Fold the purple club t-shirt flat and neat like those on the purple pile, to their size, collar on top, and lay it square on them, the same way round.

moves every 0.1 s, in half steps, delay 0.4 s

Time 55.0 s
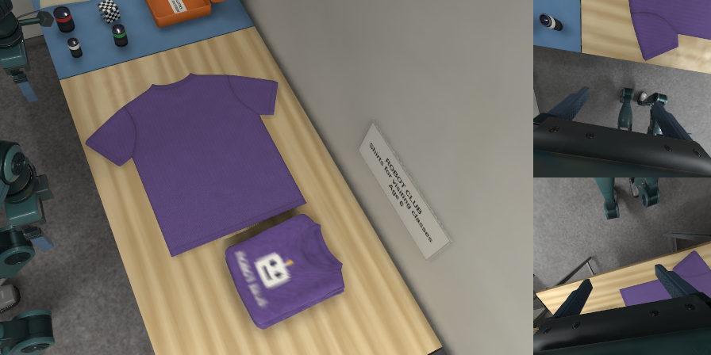C562 R418720340501600501465500594110e404678267 L389731429501600500535499406110e320689457

hold
B504499501
B513498502
B527497505
B539495507
B550493509
B557492511
B561492512
B563492512
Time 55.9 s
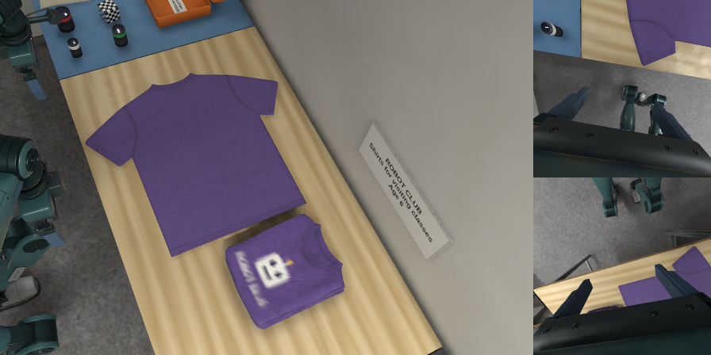C562 R426720343501600501464500593110e410678269 L395731431501600500536499407110e325689459

B560492511
B556493510
B548494509
B537495507
B525497505
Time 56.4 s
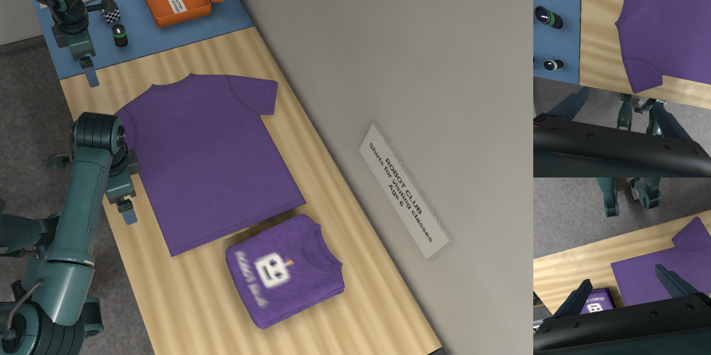C562 R457720355501600501460500592110e443678280 L422731442501600500540499408110e349689466

B512498502
hold
hold
hold
hold
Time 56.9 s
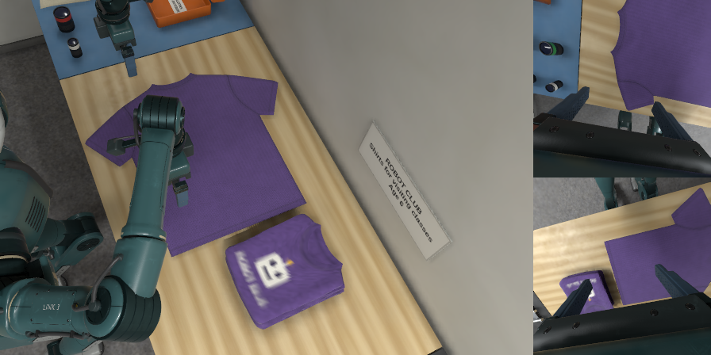C562 R477720364500600501458500591110e467678289 L440731450500600500543500410110e369689473

hold
hold
R500502498500502500500 L498502496500498500500
R500508496500506500494 L495504490500494500494
R500514494500512500500 L489508483500488500500
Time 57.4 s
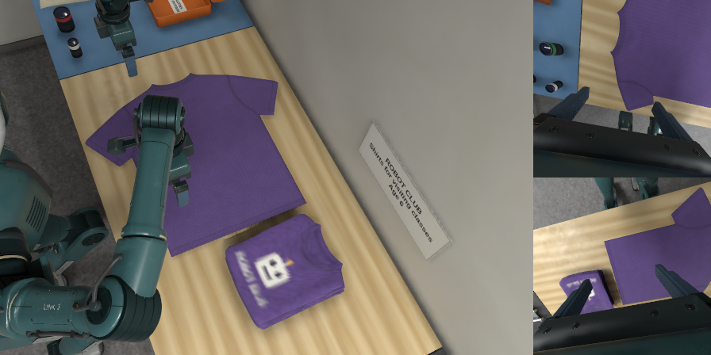C562 R476720363501600501458500591110e468678289 L440731450501600500542500409110e369689473

R499520490500518500491 L484512475500482500490
R499526486500526500500 L478518467500474500500
R497534484500532500491 L475522462500468500492
R497538482500536500500 L473524458500466500500
R499540482500536500491 L473526458500464500491e490492497
R499540484500536500500 L475528460498464500500e492492497
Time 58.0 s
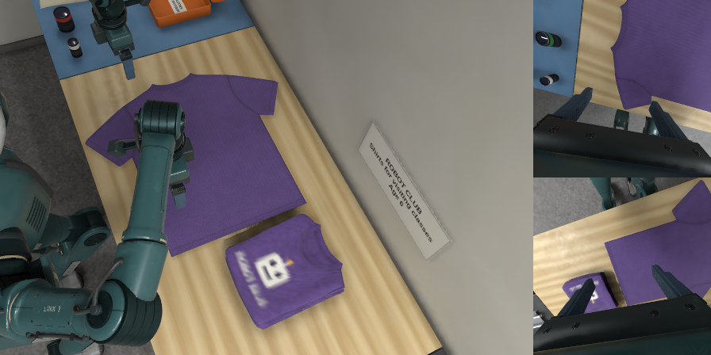C562 R476723362501600501466500594096e468678288 L437733446501600500550500413097e368689473

R499542484500538500491 L475530462498462500492e494494496
R499542486500538500500e497502486 L476530466500462500500
R499542486500536500491e497502488 L478530465500464500492
R497542488500536500500e499504490 L480532467500464500500
R497544488500538500491e501506492 L482534471498462500491
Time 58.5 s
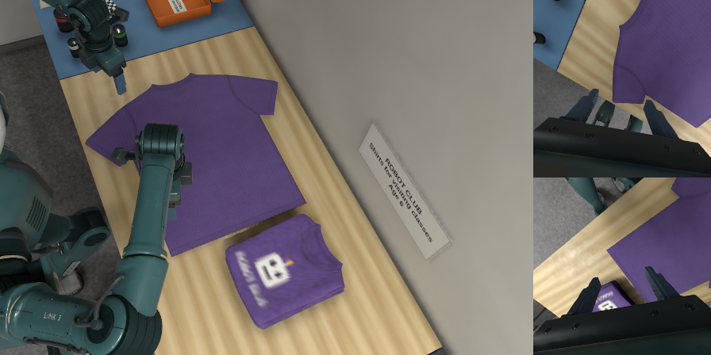C562 R476733357501600501497499600078e468681282 L431740436501600500575500434080e365688473

R499544488500538500500e502506494 L484534473498462500500
R499544490500538500491 L484534475500462500491
R499544492500536500500 L485536479500464502500
R499544492500536500491 L487536481500464500492
R500544494500536500500 L489538483500464500500
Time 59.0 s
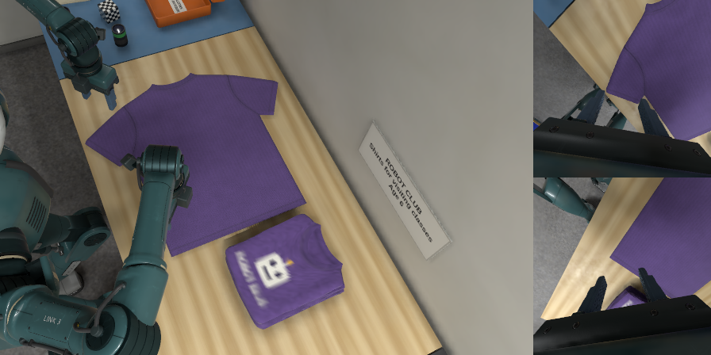C562 R475744354501600500532499595052e468682279 L425749427501600500593500463055e365687472

R498546494500538500500 L489538485498462500500e516514505
R500546494500538500500 L491540487498462500500e518518507
R500546496500536500500 L493540488500464500500e518510505
R500544496500534500500e516522505 L495538492500466500500e518514503
R500542498500534500500e518526503 L498536494500466500500e519522509
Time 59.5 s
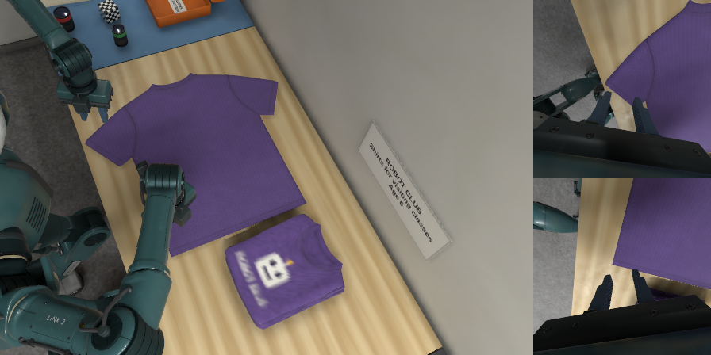C562 R475756352500600500562499578034e469684279 L421758421500600500600500497038e368685471

R500534500500528500500e516526501 L498532496500472500500
R500528500500522500500e516528501 L498526498500478500500
R500518498500514500500e510520499 L498516500500486500500e506512504
R502512498500508500500 L500508500500492500500e504516506
R500504500500504500500 L500504500
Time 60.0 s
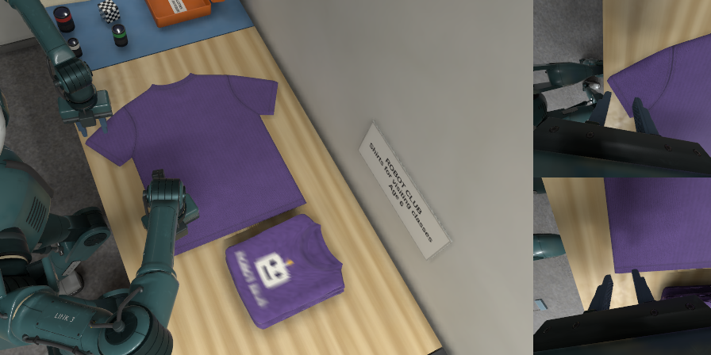C562 R475769351500600500585500553034e472688280 L420769419500600500595500531038e374690472

hold
R500500500
hold
hold
R500504500 L500502500
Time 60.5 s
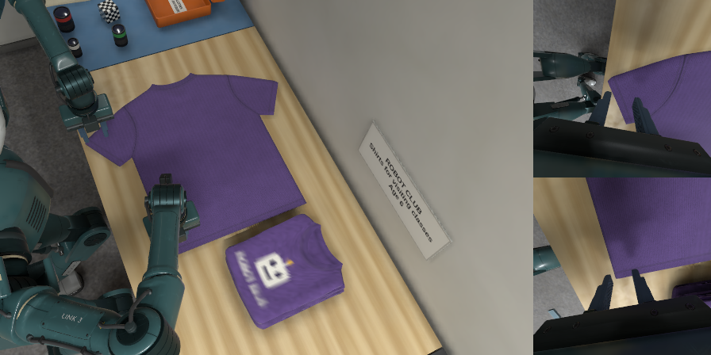C562 R475773350500600500591500542034e475692280 L420773418500600500591500542038e376693473

R500508500 L500508500
R502514500 L500514502
R502520500 L500520502e507522508
R502526500 L502526502e509532513
R502530500 L500528502
R502528500 L502526502
R502524500e510522501 L500522502
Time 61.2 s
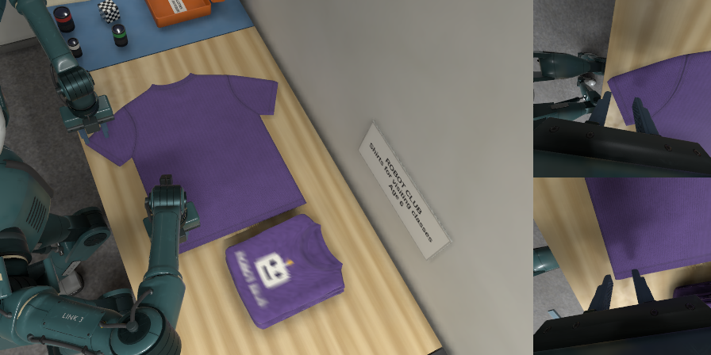C562 R475775350500600500591500542034e475693280 L420775418500600500591500542038e376694474

R500518500e510526495 L500516502
R500510500e506520496 L500510502
R500504498
hold
L500504500
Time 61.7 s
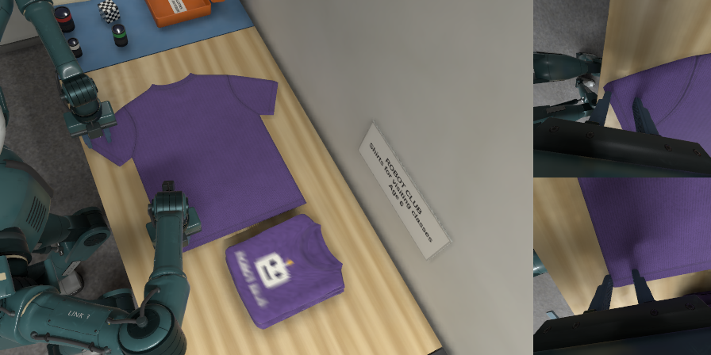C562 R475782350500600500591500542034e477696282 L420782419500600500591500542038e379699475

hold
R502502500500500500496 L500504500500498500495
L502504502
R504504502500500500495 L504504504500500500493
R504504504 L506504504
R504504504498500500495 L504504502500500500496
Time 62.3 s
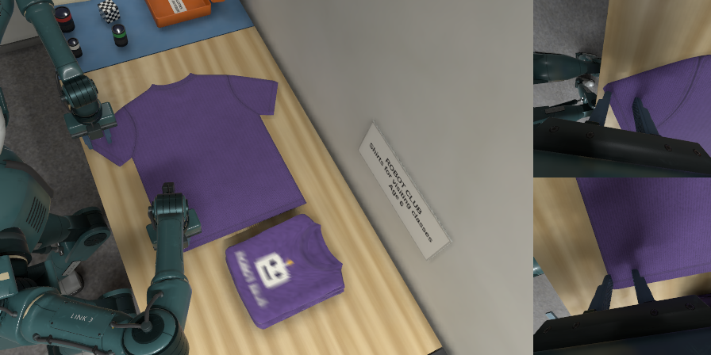C562 R475783350500600500591500542034e478699281 L420782419500600500591500542038e379700476

R506504504 L506504504
R504504502500500502496 L506504504500500500495
R506504502 L506504504
R504504502500500500496 L504504502500500500495
R506504504 L506504504
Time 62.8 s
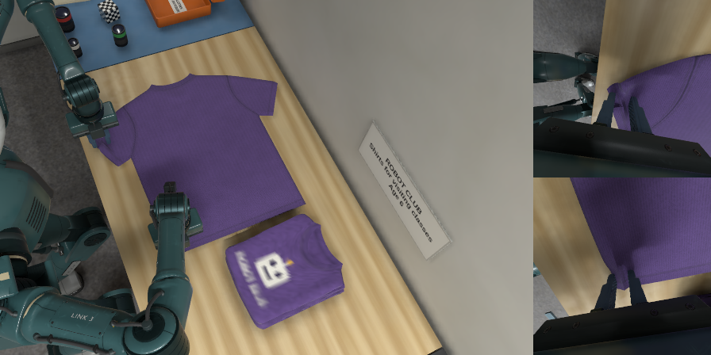C562 R476784351501600500591500542021e478699282 L421782420500600500591500542025e379700476

R504504502500500500496 L506504504500500500495
R506504502 L506504504
R504504502500500500497 L504504502500500500497
R506504504 L506504504
hold
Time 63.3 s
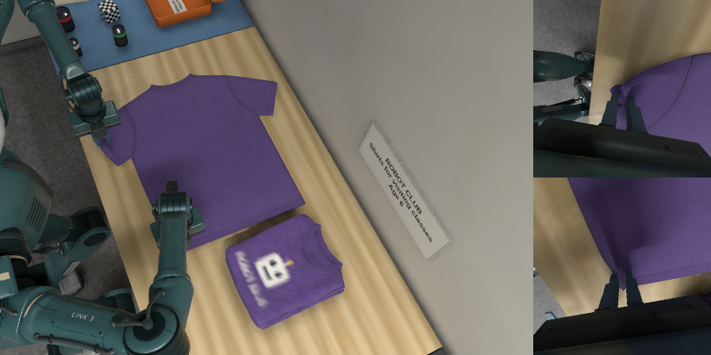C562 R478784351501600500591499542010e478699282 L422782420500600500591500542011e379700476

L504504502
hold
L502504500500500500495
hold
hold
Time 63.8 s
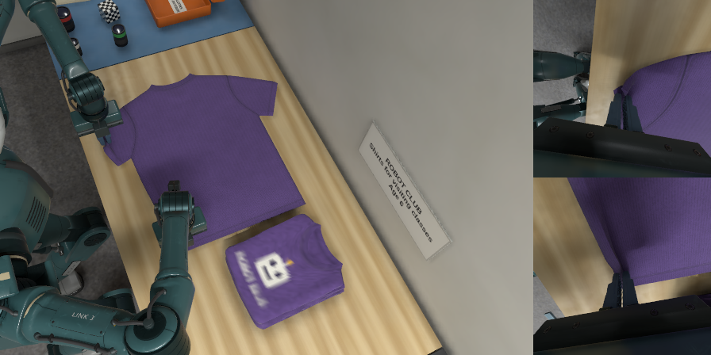C562 R478784352501600500591499542005e479699282 L423782421500600500591500542006e380700476

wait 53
R502502502500500502500 L500500500
R502500502498500502500 L500494502500500502500
R502496500498500504500 L502484502
R502490500498500506500 L504474502498500502500
R502486502496500506500 L506464504498500504500
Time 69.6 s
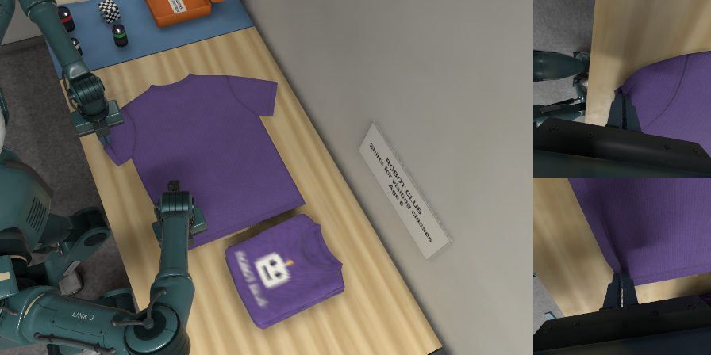C562 R478784352501600500591499542005e479699282 L424782421500600500591500542004e380700475

R504484504497500508500 L510458505498500504500
R506482504497500508500 L519454509498500504500
R508480503495500510500 L525452512498500506500e499480492
R510482505495500510500 L531454514498502506500e507480489
R514484507495500510500 L537456518498502504500e509484491
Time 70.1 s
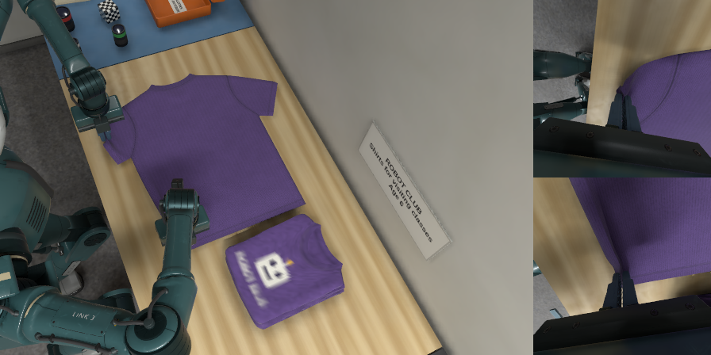C562 R479782352496600498591504542005e479699283 L424777421499600499590502543004e378699475

R516484507495500510500 L541462519498500504500e515488491
R517484509495498510500 L546466523498498506500
R519488509495500510500 L552470525498500506500
R519490511497500510500 L554474525498500504500
R521492511497500510500 L556482524498500504500
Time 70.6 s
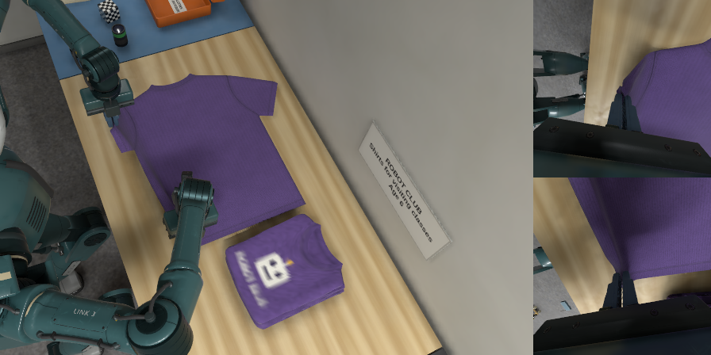C562 R482777353487599494590514541005e479699285 L431764425494600497591506542004e379694473

R521492511495500510500 L558486526498500504500
R521494511495500510500 L560492528498500504500
R523498511495500510500 L562498530498500504500e545502479
R523500511495500510500 L558504528498500504500
R523502511497500510500 L558508528498500504500
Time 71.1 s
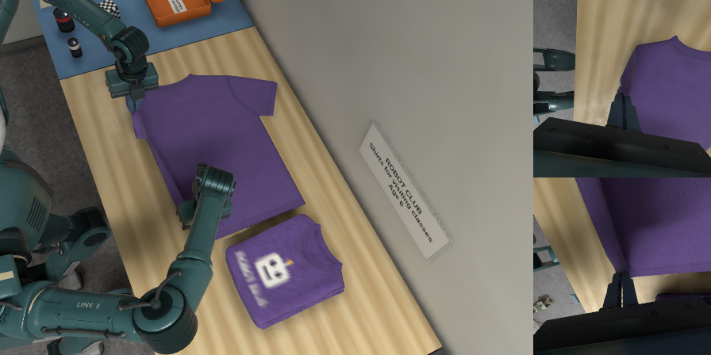C562 R487773356478597490588525541005e481700291 L445756431489599495590512542004e386693470

R521504511497500510500 L556516528498500504500
R521506511495500510500 L556522526498500504500
R519508511495500510500 L554526525498500504500
R519508509495500510500 L550530523498500504500
R516510507497500508500 L539532519498500504500
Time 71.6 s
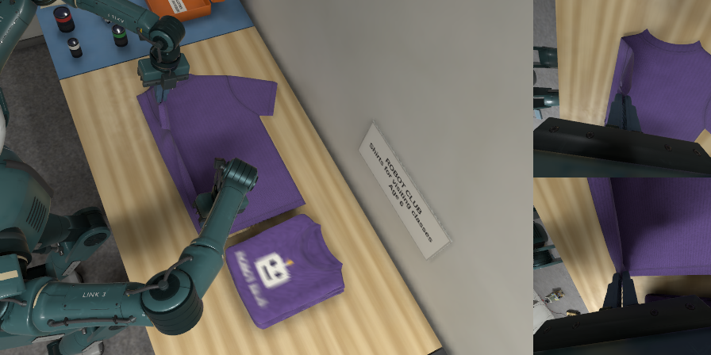C562 R493773358468594485585535539005e482704299 L461756439485599493589517542004e398695465

R512512505497500508500 L533532516500500504500
R508510503496498506500 L525530512500500502500
R506508504496500504500 L518524507500500502500
R504504504498500504500 L512516505
L506510504
